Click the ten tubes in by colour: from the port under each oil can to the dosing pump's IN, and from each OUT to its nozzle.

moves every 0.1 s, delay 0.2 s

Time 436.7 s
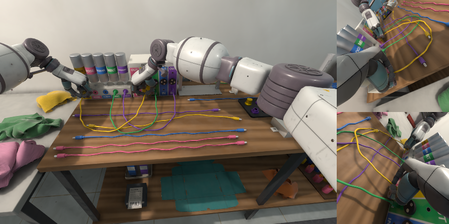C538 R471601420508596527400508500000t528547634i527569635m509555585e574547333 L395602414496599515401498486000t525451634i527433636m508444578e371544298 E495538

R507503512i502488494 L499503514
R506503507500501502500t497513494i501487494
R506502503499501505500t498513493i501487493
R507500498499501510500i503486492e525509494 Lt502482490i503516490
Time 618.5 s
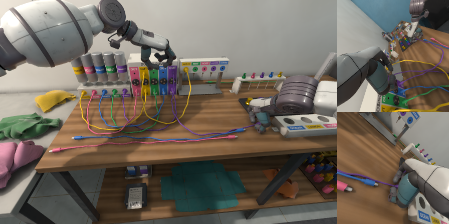C538 R593610370516599500502499600007t524539633i526578635m508554593e664529263 L494562405518594528404523486004t524460633i527424635m508446593e385531307 E495538

R500496500i499501502
R501490500500500501500i499500502
R507483500500500503500i500498500
R514478500500500505500
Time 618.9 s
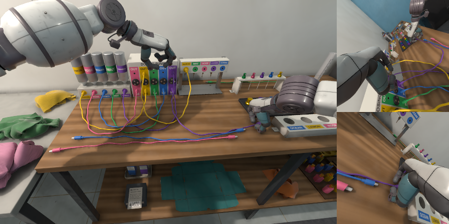C538 R593608370516599500502499600006t524540633i526579636m509554593e664529262 L494562405518594528404523486004t524460633i527424635m508446593e385531307 E495538

R521475500500500507500
R524475500500500509500
R522479500500500508500
R517484499500500506500
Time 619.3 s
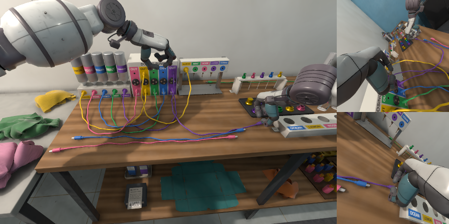C538 R599599370508600500502500600005t524540633i526577636m509554593e668531252 L494562405518594528404523486004t524460633i527424635m508446593e385531307 E495538

R509491500500500504500
hold
R500500500
hold
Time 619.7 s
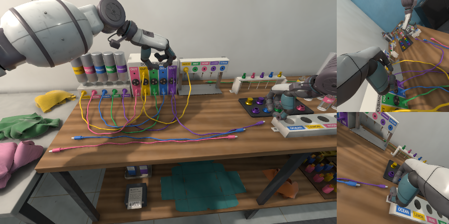C538 R605593370500600500502500600005t524540633i526577636m509554593e669532247 L494562405518594528404523486004t524460633i527424635m508446593e385531307 E495538

hold
hold
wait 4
R496504500500496498500
R491509500501492496500
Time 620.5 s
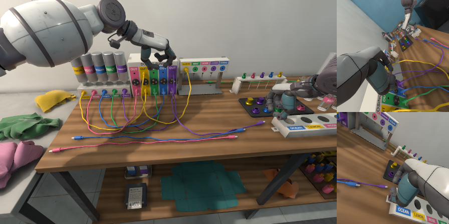C538 R605593370500600500502500600005t524540633i526577636m509554593e670532247 L494562405518594528404523486004t524460633i527424635m508446593e385531307 E495538

R486513501501488495500
R483515501501485494500
R482516501501484493500e496496513
R483516501501485493500e497496512
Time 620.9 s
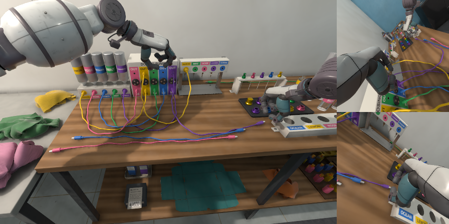C538 R600598370507600502485499599005t524540633i526577636m509554593e668532250 L494562405518594528404523486004t524460633i527424635m508446593e385531307 E495538

R486516501501487495500e497498511
R489518500501491497500e498500508
R494516501501495498500
R498514500
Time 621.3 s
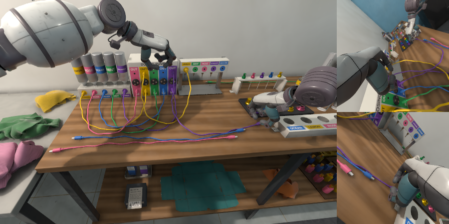C538 R594606371515599505467500594005t524540633i526577636m509554593e667530255 L494562405518594528404523486004t524460633i527424635m508446593e385531307 E495538

R500511499
R501507500
Ri500499500
R500504500
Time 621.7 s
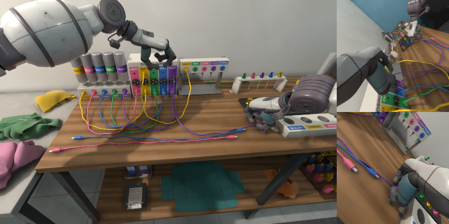C538 R593610371516599506466499594005t524540633i526577635m509554593e666531256 L494562405518594528404523486004t524460633i527424635m508446593e385531307 E495538

Rt500501500
Rt500504500i500496501
hold
Rt500504500i500496501
Rt500503500i501496501
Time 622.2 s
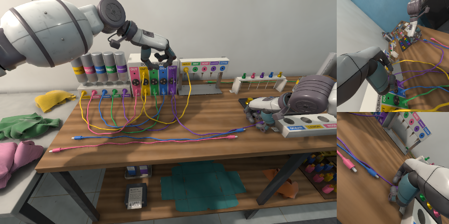C538 R593610371515599507466499594000t524543633i527573635m509554593e666531256 L494562405518594528404523486004t524460633i527424635m508446593e385531307 E495538

Rt500503500i501496501
Rt500503500i500496501
Rt500504500i500496501
Rt500504500i500496501
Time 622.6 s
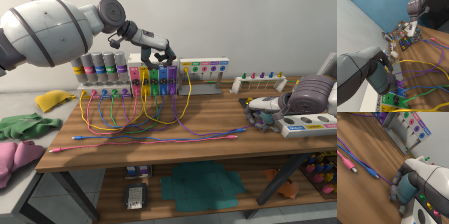C538 R593610371515599506466499594000t524546633i528569635m509554593e666531257 L494562405518594528404523486004t524460633i527424635m508446593e385531307 E495538

Rt501504498i501496499m500500499
Rt502512493i502489494m500500497
Rt501510494i502491495m500499496
R501503499t500507497i501494498m500500496
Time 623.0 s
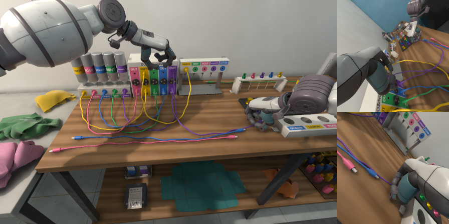C538 R593610371515599506466499594000t525548633i528567635m509554592e666531257 L494562405518594528404523486004t524460633i527424635m508446593e385531307 E495538

R501499499t500503498i500497499 L500499499
R501494499 L501499498
R501483500 L501497496
R499471501500499500500 L501495495
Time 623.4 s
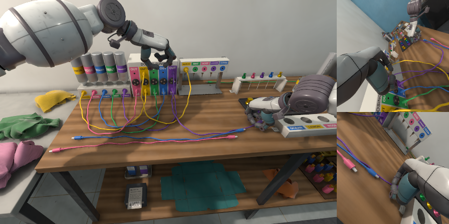C538 R593609371515599506466500594000t524548633i528567635m509554588e667531256 L494561405518594528404523486004t524460633i527424635m508446593e384531307 E495538

R495463504500496501500 L500494494
R492461510501492501500e498489502 L500495494
R488462517502487501500e496486508 L500495495
R484463522503484502500 L500495495
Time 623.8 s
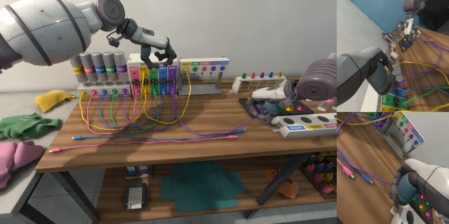C538 R592595373514599508460498592000t524547633i528567635m509554588e667529256 L494559402518594528404523486004t524460633i527424635m508446593e383530306 E495538

R483464524503482503500t500504498 L500496495
R483464524503481503500 L500497496
R483464524504481502500
R482465524504482502500m500500501 L501500500
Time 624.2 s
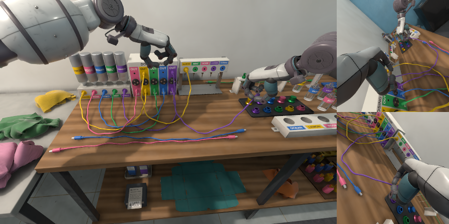C538 R585581381509599514441494580000t524547633i528567635m509554588e664525260 L495558400518594528404523486004t524460633i527424635m508446593e382529305 E495538

R483468524504482503500e487489522 L500502502
R483473522503481503500 L500503504
R483483520503481502500 L499504504
R483493519504482502500 L500503504
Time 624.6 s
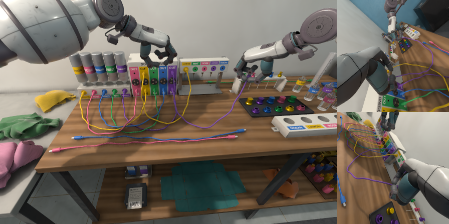C538 R577565393500598521420487558000t524547633i528567635m509554589e658519272 L495558401518594528404523486004t524460633i527424635m508446593e383529305 E495538

R484500517504482503500 L500504504
R484502517503481503500 L500503503
R484503517503481502500 L500503503
R483503517503482502500e480506528 L499503503
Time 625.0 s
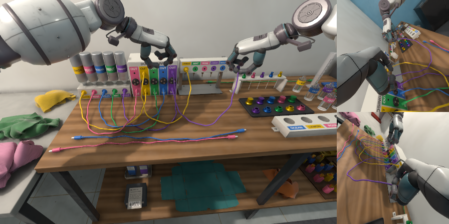C538 R569563401490596525407482533000t524547633i528567635m509554589e652522282 L494559402518594528404523486004t524460633i527424635m508446593e383530306 E495538

R484504517503482502500e479507526 L499504504
R485505517503483502500e477509528 L499503504
R488508519502487502500e478509524 L500503503
R492512519502492501500 L500503503
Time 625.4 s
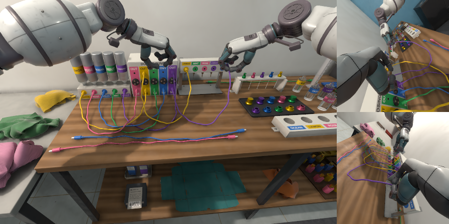C538 R562565408480595525403478507000t524547633i528567635m509554589e643525294 L494560404518594528404523486004t524460633i527424635m508446593e384531306 E495538

R495511516501496500500 L500502502
R498510511 L500502501
R499504506
hold
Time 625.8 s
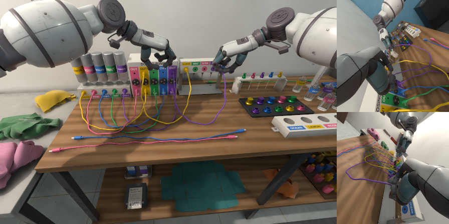C538 R559570415477594525403477499000t524547633i528567635m509554589e636529301 L494562405518594528404523486004t524460633i527424635m508446593e385532307 E495538

hold
Rm500500499
hold
hold
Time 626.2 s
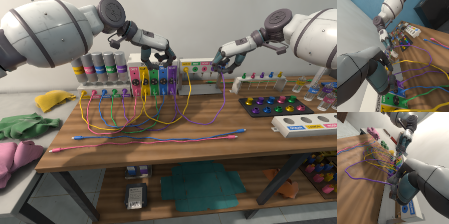C538 R559570415478594525403477499000t524547633i528567635m509554588e636529302 L494562405518594528404523486004t524460633i527424635m508446593e385532307 E495538

R499504504497501497500
R497507507495502495500
R495508509493502494500
R496508509493502493500
R497508510493502493500
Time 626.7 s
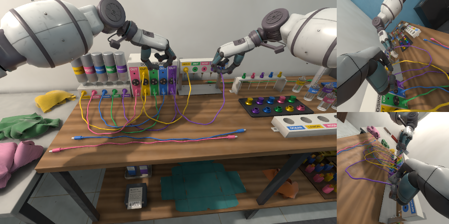C538 R558572417482596521402482501000t524547633i528567635m509554588e631528306 L494562405518594528404523486004t524460633i527424635m508446593e385532307 E495538

R498508510494502494500
R499507509497501496500e484495512
R499504508 Le500498500
R500501507
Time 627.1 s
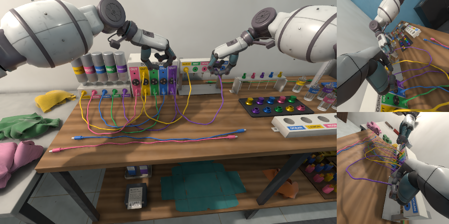C538 R558576420491599511401490505000t524547633i528567635m509554588e623526312 L494562405518594528404523486004t524460633i527424635m508446593e385532307 E495538

R499499505 L501499500
R500500504
R499500505
R499500504
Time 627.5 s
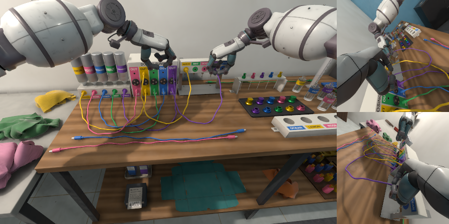C538 R557576423492599512401491505000t524547633i528567635m509554588e620525313 L494562405518594528404523486004t524460633i527424635m508446593e385532307 E495538

R500500503
hold
hold
hold
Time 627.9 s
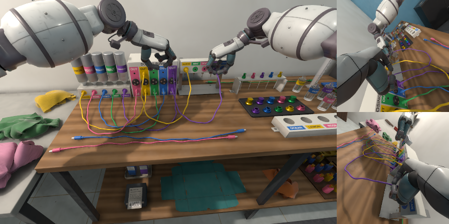C538 R557576424492599512401491505000t524547633i528567635m509554588e619526314 L494562405518594528404523486004t524460633i527424635m508446593e385532307 E495538

R499500503
R499500504m500500501
R499500505
R500500505
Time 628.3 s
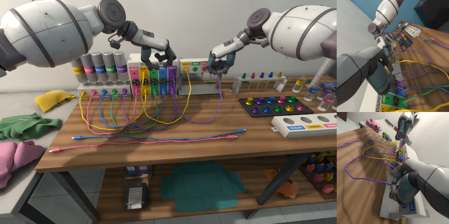C538 R557577425492599512401491505000t524547633i528567635m509554588e619526315 L494562405518594528404523486004t524460633i527424635m508446593e385532307 E495538

hold
hold
hold
R500499504500499497500
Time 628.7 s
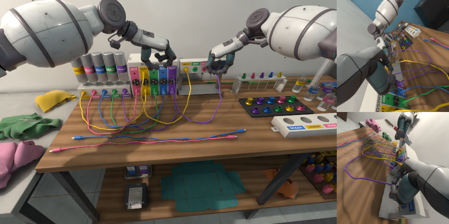C538 R557577425492599512401491505000t524547633i528567635m509554589e618526315 L494562405518594528404523486004t524460633i527424635m508446593e385532307 E495538

R500498506500498494500
R499497508500498493500
R499497509501498494500
R499498511501497496500
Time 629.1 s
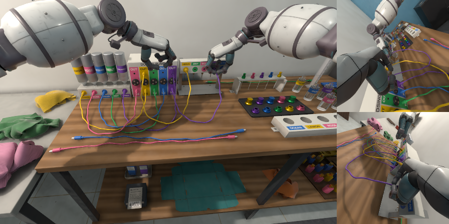C538 R557576426497599512400497503000t525547633i528567635m509554589e615524317 L494562405518594528404523486004t524460633i527424635m508446593e385532307 E495538

R500499513501497498500i500498499
R499500513
R501501513501499499500
hold
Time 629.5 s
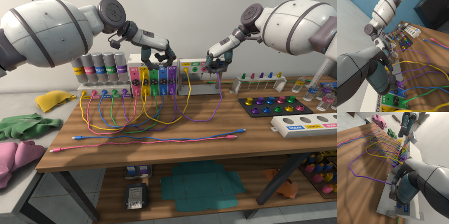C538 R557576428501599512400501499000t525547633i528566634m509554589e611524319 L494562405518594528404523486004t524460633i527424635m508446593e385532308 E495538

hold
hold
R501501512
R501501511
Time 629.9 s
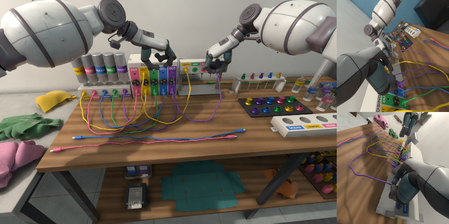C538 R557576428502599513400502497000t525547633i528566634m509554589e611524320 L494561405518594528404523486004t524460633i527424635m508446593e385532308 E495538

hold
R500501511
hold
R500502510
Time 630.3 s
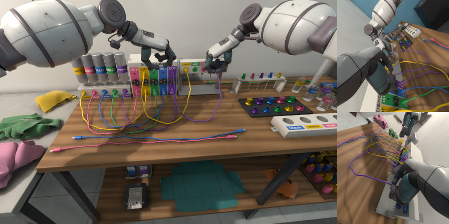C538 R557576428502599514400502498000t525547633i528566634m509554589e612524319 L494561405518594528404523486004t524460633i527424635m508446593e385532308 E495538

R500501506t500502499i500501500m500500501
R500500502t499498500i499505501m500500503
R500500500499500500500t500495500i499508501
R500500499i499508502m500500503
R500501497t500496501
